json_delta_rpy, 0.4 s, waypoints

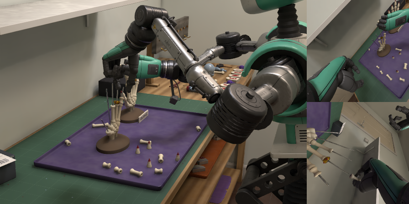R 599 0 266, 98 -20 -3, 20 96 18, 1, tips 16 35 124, 16 56 126, 7 45 62, -10 43 56, -22 42 51. L 460 300 304, 0 -1 -100, -94 33 0, 10, tips 15 -29 125, 15 -65 126, 6 -43 74, -10 -41 66, -22 -39 60. Base. Camera -6 1385 644, 31 -90 -31, -94 -34 3

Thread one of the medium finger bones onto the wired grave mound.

{"right": {"position": {"x": -1.0, "y": 0.9, "z": -6.3}, "rotation": {"roll": 0.8, "pitch": -0.8, "yaw": 0.0}, "grip": 0.00, "thumb": {"thumb_x": 1.3, "thumb_y": 9.8, "thumb_z": -3.0}, "index": {"index_x": 1.2, "index_y": -8.3, "index_z": -3.4}, "middle": {"middle_x": 0.0, "middle_y": 0.0, "middle_z": -0.1}, "ring": {"ring_x": -0.1, "ring_y": 0.2, "ring_z": -0.1}, "little": {"little_x": 0.7, "little_y": -0.8, "little_z": 0.5}}, "left": {"position": {"x": 0.0, "y": -0.2, "z": 0.0}, "thumb": {"thumb_x": 0.4, "thumb_y": -0.2, "thumb_z": 0.0}, "index": {"index_x": -0.1, "index_y": 0.2, "index_z": -0.1}, "middle": {"middle_x": -0.3, "middle_y": 0.3, "middle_z": -0.6}, "ring": {"ring_x": -0.1, "ring_y": 0.7, "ring_z": -0.2}, "little": {"little_x": 0.8, "little_y": 0.0, "little_z": 0.1}}, "base": {"forward": 0.1, "left": -0.1, "turn_left": 0.0}}
